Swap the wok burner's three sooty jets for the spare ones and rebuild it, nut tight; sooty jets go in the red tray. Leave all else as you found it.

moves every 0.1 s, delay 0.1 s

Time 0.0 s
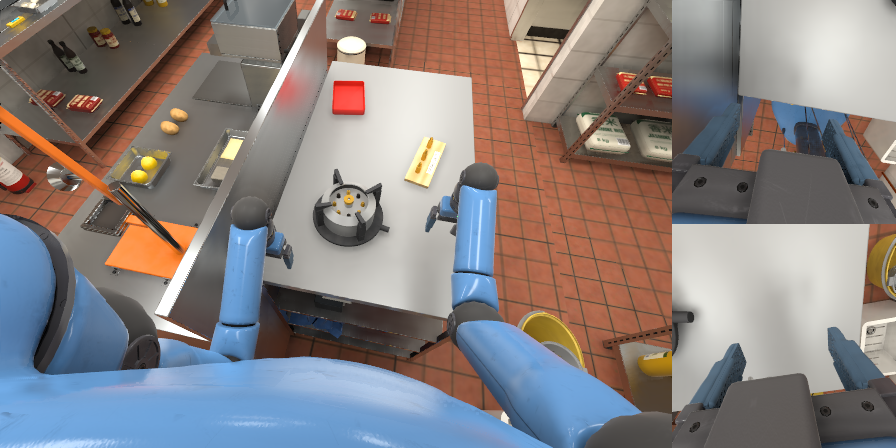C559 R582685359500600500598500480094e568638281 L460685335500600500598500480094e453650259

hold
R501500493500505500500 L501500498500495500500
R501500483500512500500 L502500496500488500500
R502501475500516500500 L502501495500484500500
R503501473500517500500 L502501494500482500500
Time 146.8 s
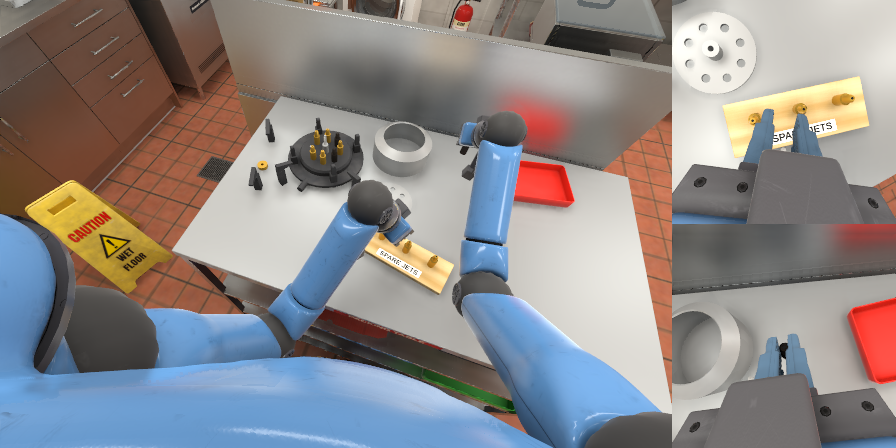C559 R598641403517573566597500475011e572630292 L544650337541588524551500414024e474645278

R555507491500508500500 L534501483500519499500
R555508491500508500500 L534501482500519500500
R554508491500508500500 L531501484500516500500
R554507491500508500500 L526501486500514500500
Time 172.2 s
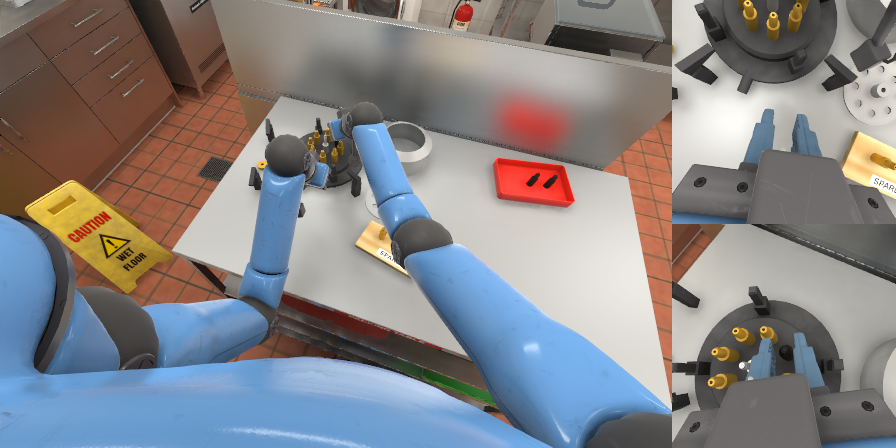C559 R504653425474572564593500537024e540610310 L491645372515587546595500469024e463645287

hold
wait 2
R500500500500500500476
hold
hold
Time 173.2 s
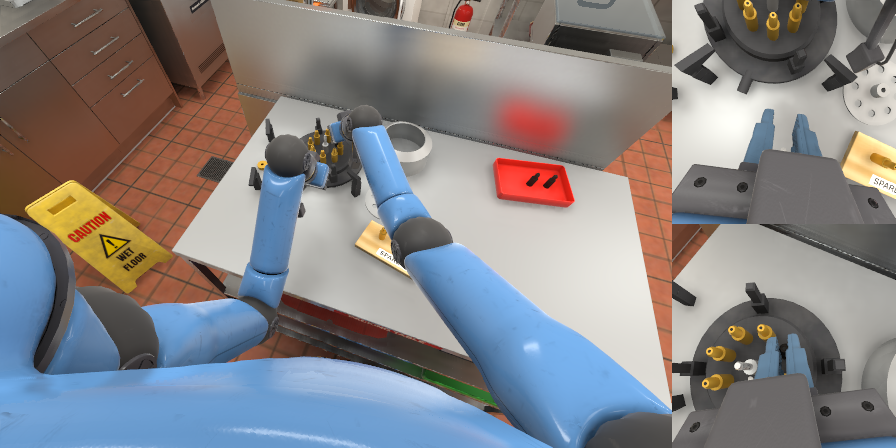C559 R504654425474572564593500537011e540610310 L491645372515587546595500469024e463645287

R500484500
R503476499500501500500
R509470498500503500500
R521472495500506500500 L507501495500502501500
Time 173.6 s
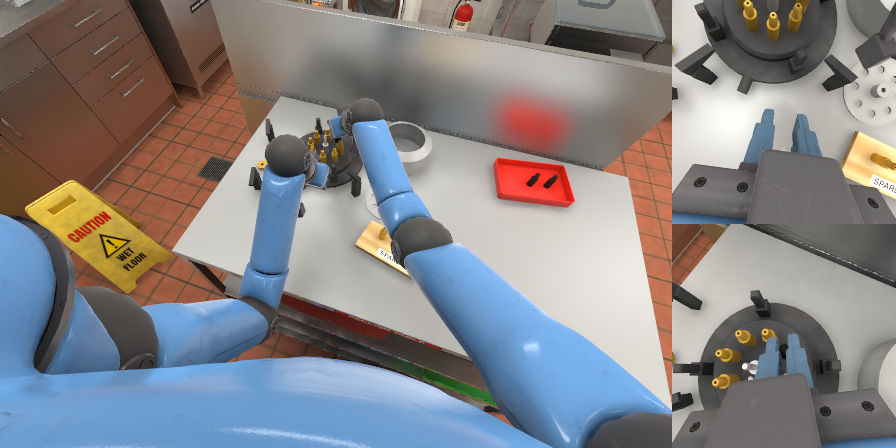C559 R505646424475572564593500536011e540611309 L491645372515587546595500469024e463645287

R535477493500508500500 L519502488500505501500
R546487490500508500500 L532504481500509500500
R553494489500509500500 L542506475500512500500
R555500488500509500500 L547506472500513500500
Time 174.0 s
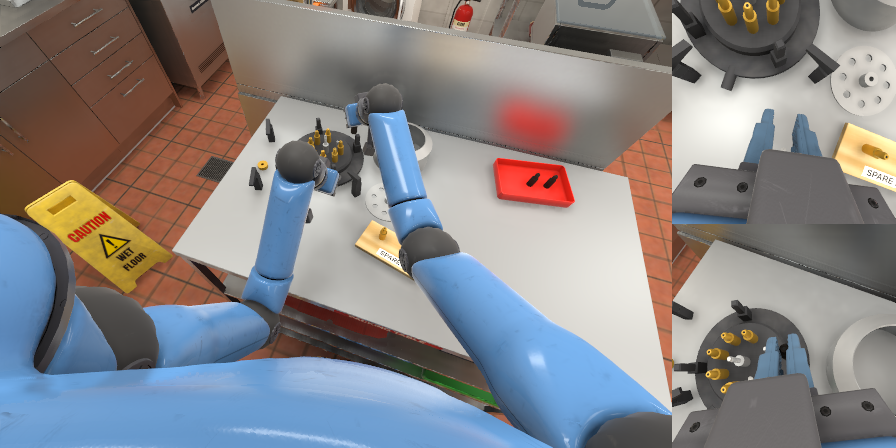C559 R521638421483572567597500525011e547618305 L502647366519588544591500459024e465646283

R555502488500509500500 L547506471500513500500
R555502488500509500500 L546507472500513499500
R554502488500509500500 L545507472499513499500
R554502488500510500500 L540505476499512500500
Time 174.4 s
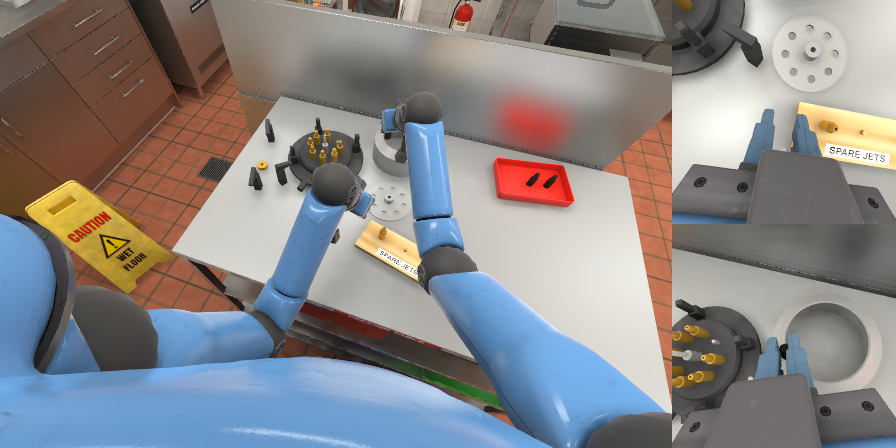C559 R546638416492572569599500511011e556624300 L522650353528588540581500442024e469646278

R555502489500510499500 L531503482500509500500
R555502488500509499500 L519502488500506499500
R554502488500509500500
R553502488500509500500
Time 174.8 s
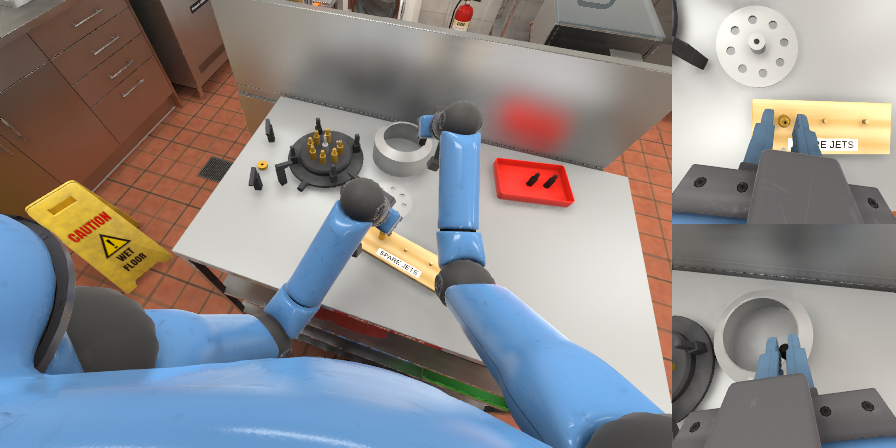C559 R570640411502572569600500497011e564628296 L534652346532588536574500433024e470646278

R554501488500509500500 L499500500500500500500
R554502487500509500500 L500500500
R554502487500510500500
R555502488500510500500
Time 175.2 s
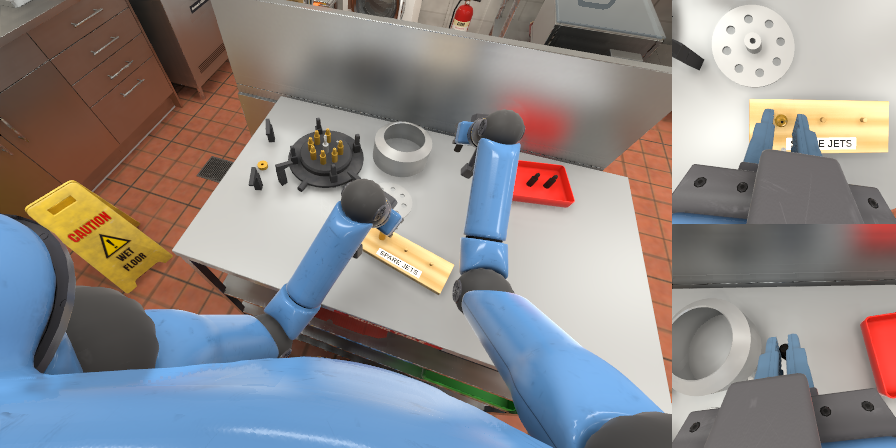C559 R595641405511572568599500483011e573629293 L534652346532588536574500433024e471646278

R555502488500509500500
R554503487500509499500
R553505487500509499500
R550511488500509500500
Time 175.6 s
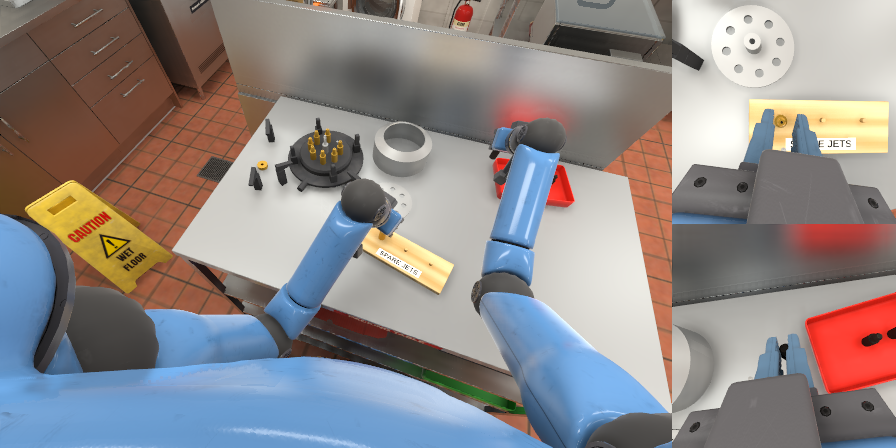C559 R619642400521572566595500469011e581628292 L534652347532588536574500433024e471646278

R543520490500509500500
R531524492500507500500
R515523496500505500500
R504517498500503499500
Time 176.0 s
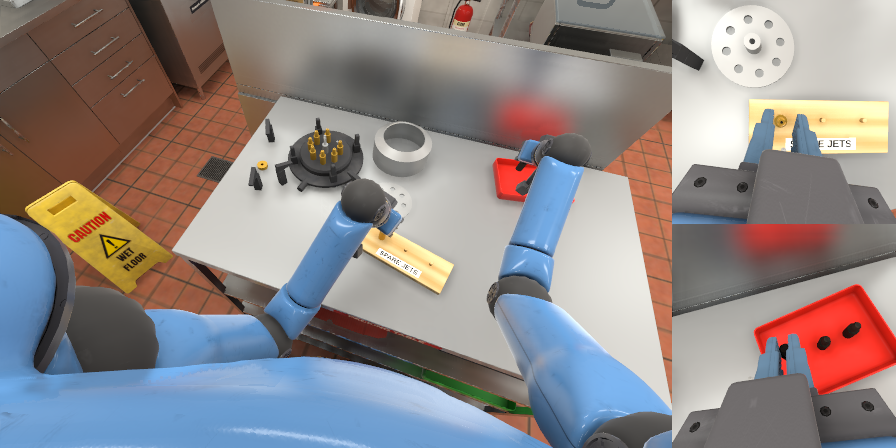C559 R636651396528573563591501458011e585628290 L534652347532588536574500433024e470646278

R500508499
hold
hold
hold
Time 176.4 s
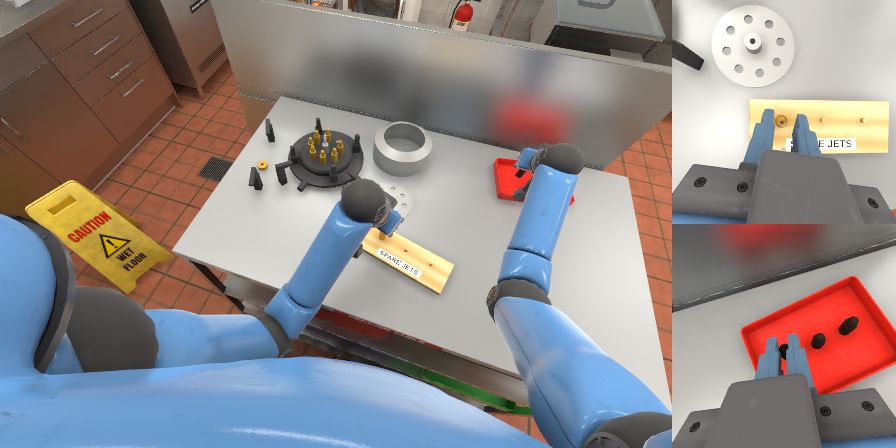C559 R636654396530572562590500457011e585629289 L534652347532588536574500433024e471646278

R499506500501500500500 L500511499
R499513500 L499521499
R499515500501500500500 L499522499
R499514500 L499517499
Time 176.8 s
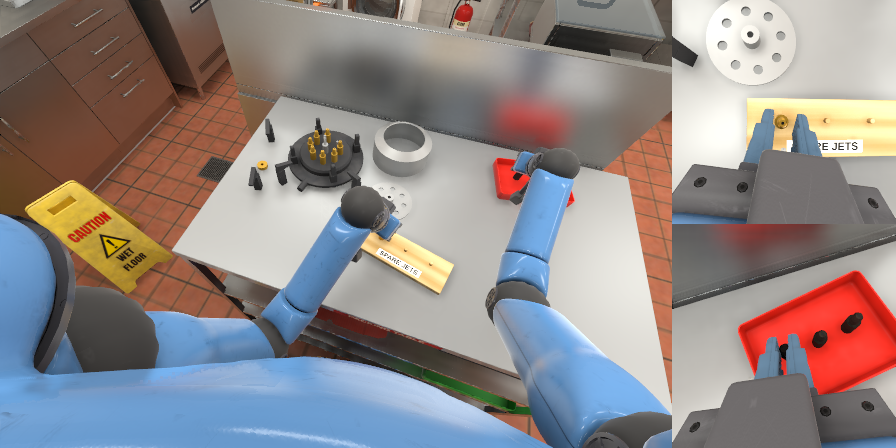C559 R636659396530572563590500457011e584630288 L534659346532588535574500433024e468647275

R500512499 L500509500
R500507500 L500503500
R500503500
hold
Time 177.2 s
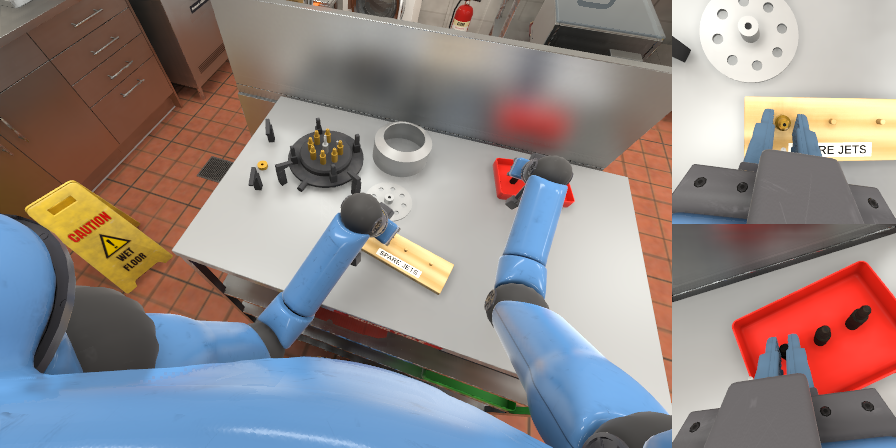C559 R636662396530571563590500457011e584630288 L534661346532588536574500433024e467648274

hold
R500501499500500500528 L500500500500500500476
hold
hold
hold
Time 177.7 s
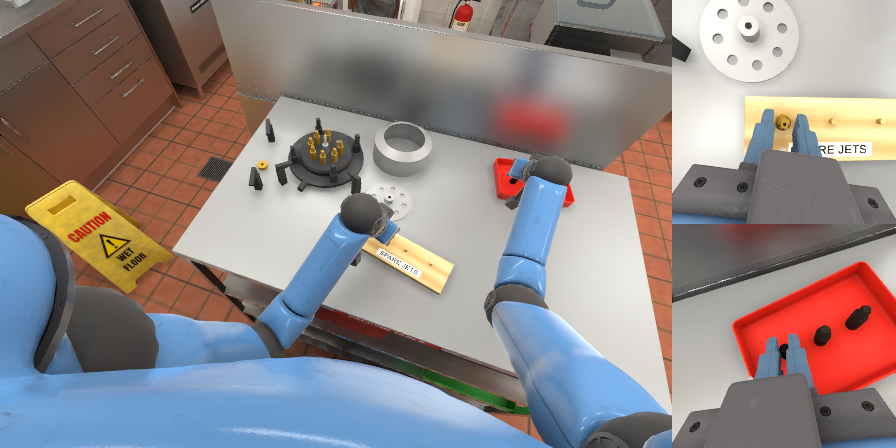C559 R636663396530571563590500457022e584631287 L534661346532588536574500433024e467648274

hold
hold
hold
hold
R499494500 L499493500
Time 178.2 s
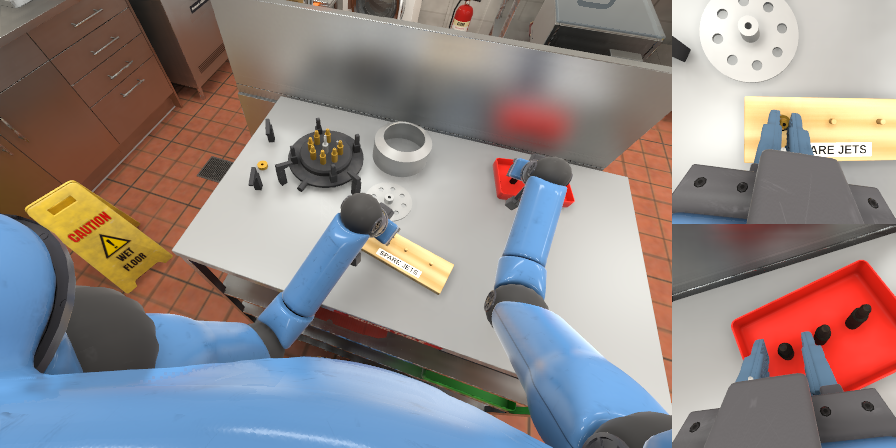C559 R636663396530571563590500457039e584631287 L534661346532588536574500433011e467648274

R498484500 L499483500500499500500
R492481499499500501500 L498473506500498500500
R483486496 L494467516500497500500
R470493494498501501500 L489468529500496500500
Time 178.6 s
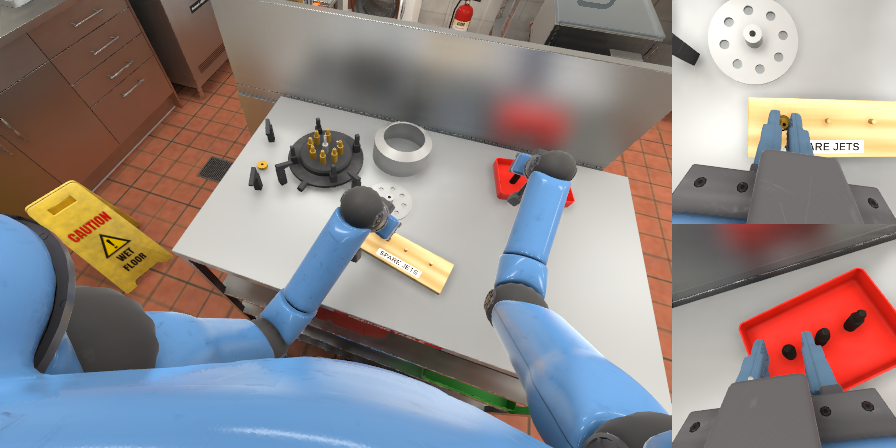C559 R633657396530572563590501457039e582631288 L533653348532588536575500434011e471646279

R457498493497501501500 L485474540500495500500
R449501492497501501500 L482481547500494500500
R447502491497501502500 L480486550500494500500
R447502491497501502500 L480489550500495500500
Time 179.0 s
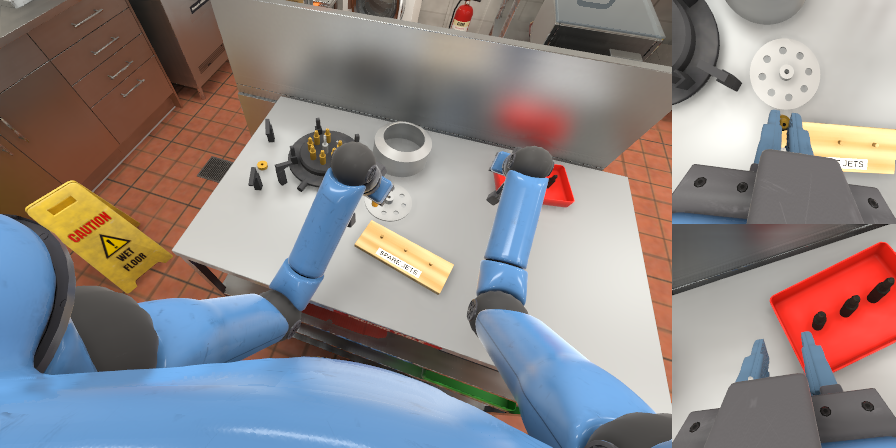C559 R614656392529575559589500455039e573636283 L526642367529588538580500440011e475640294

R446502491497501502500 L481489550501495500500
R446502491496501502500 L481489551501494500500
R447502491496501501500 L481489551501495500500
R447503491497501502500 L481490551501495500500
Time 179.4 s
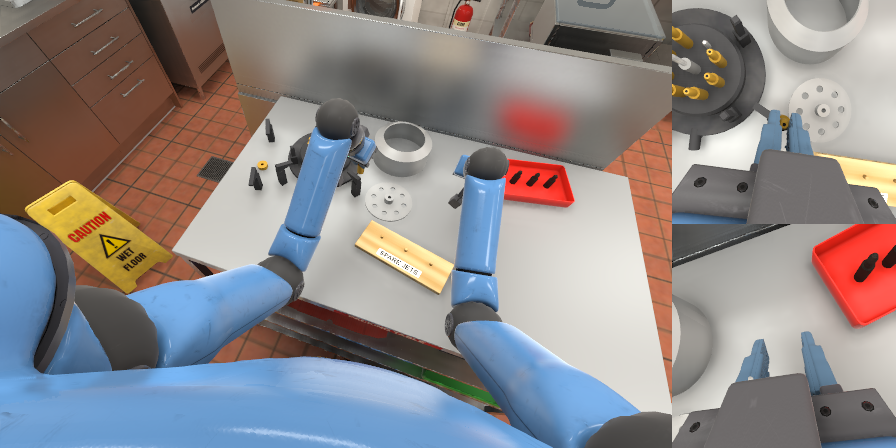C559 R590657388528579555589501454039e563639281 L517638389526588540585500447011e475632309

R446503490497500502500 L481491550501494500500
R447502490497500502500 L481496550501494500500
R447501491497501502500 L482502550501495500500
R447502491496501502500 L484512543501495500500
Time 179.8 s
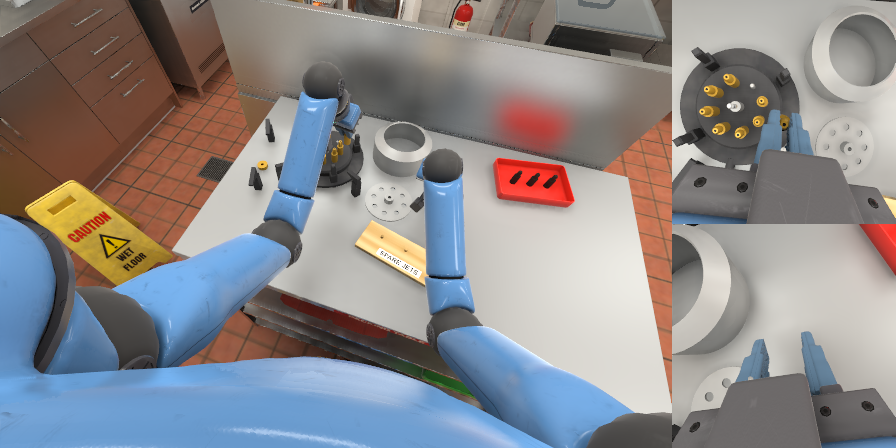C559 R567658383527582551588501453039e555639279 L509636412522588542589500454011e473621322

R447502491496501502500 L488524531500495500500
R454502492497501502500 L493529518501496500500
R466501493 L498527506501497500500
R479500495499500501500 L501519500
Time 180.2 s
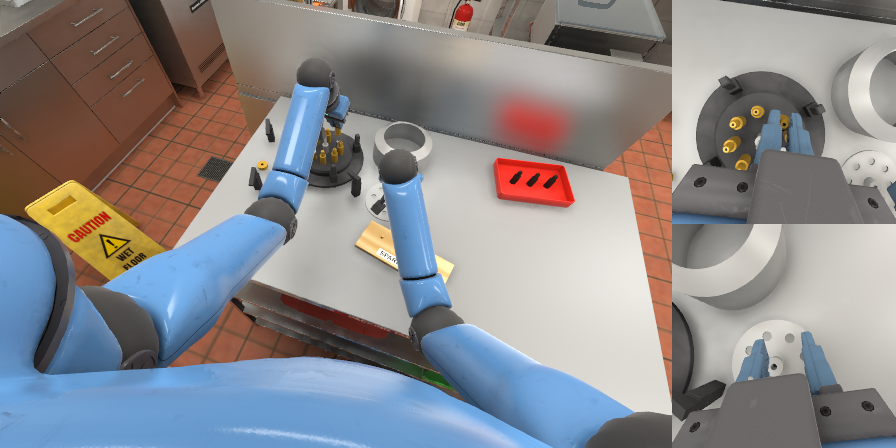C559 R545659379526585547587500451039e548638279 L504646424520588544591500460011e472619324

L502508498
R499500500 L501501499
hold
hold
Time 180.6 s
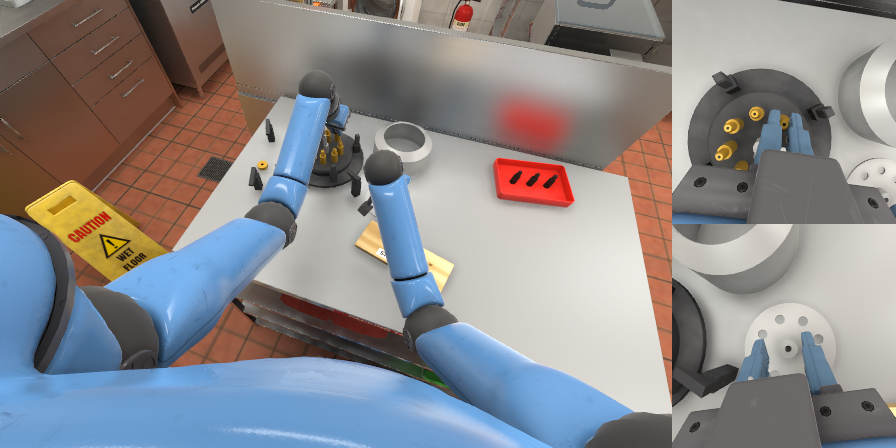C559 R541659379525585546587501451039e547638280 L504649424519588544592500460011e472620324

hold
R500507499500499500500 L500502499
R500515498499499500500 L500506500
R500520498 L500508500
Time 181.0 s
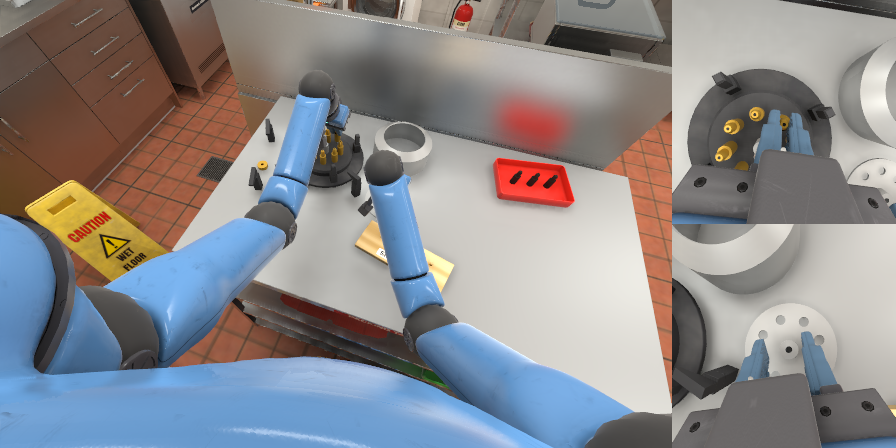C559 R541662379525585546588500452039e547639279 L504650424519588544592500460011e472620324

R500519499 L500508500
R500516499 L500508499
R500511499 L500507499
R500505499
